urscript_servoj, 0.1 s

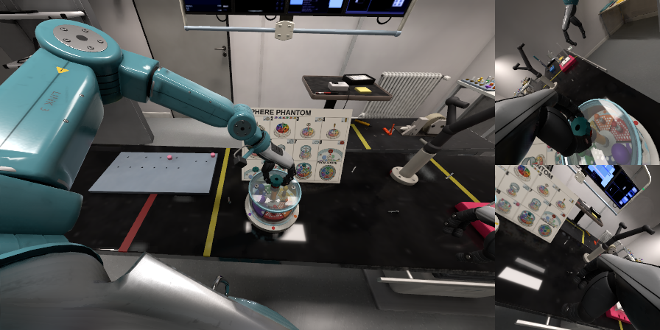R joints 64 84 -62 135 58 -69 56, 394 -325 201, 0 1 -100, 100 0 0, 40, tips 15 19 125, 21 74 125, 4 75 125. L joints 114 34 -127 107 107 -25 -8, 441 78 162, -1 0 -100, -38 93 0, 30, tips 15 -24 124, 24 -69 125, 6 -71 125. Torso joints 452. Base. Head 23 45. Camera 104 33 561, 65 27 -71, 39 -92 0
servoj([1.1153, 1.4690, -1.0792, 2.3643, 1.0170, -1.2050, 0.9774]) # right
rq_move(148) # right
set_thumb([0.015, 0.019, 0.125]) # right
set_index([0.021, 0.074, 0.125]) # right
set_middle([0.004, 0.075, 0.125]) # right
servoj([1.9914, 0.5974, -2.2252, 1.8751, 1.8723, -0.4368, -0.1346]) # left
rq_move(174) # left
set_thumb([0.015, -0.024, 0.124]) # left
set_index([0.024, -0.069, 0.125]) # left
set_middle([0.006, -0.071, 0.125]) # left
set_torso([0.452])
set_base([0.000, 0.000, 0.0000])
set_head([0.4003, 0.7885])

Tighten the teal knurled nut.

servoj([1.1151, 1.4684, -1.0798, 2.3626, 1.0165, -1.2047, 0.9765]) # right
servoj([1.8267, 0.6381, -2.0128, 1.7518, 2.0703, -0.6626, -0.5995]) # left
rq_move(213) # left
set_thumb([0.017, -0.051, 0.115]) # left
set_index([0.022, -0.056, 0.121]) # left
set_middle([0.005, -0.057, 0.120]) # left
set_base([0.000, 0.000, -0.0001])
set_head([0.4015, 0.7882])
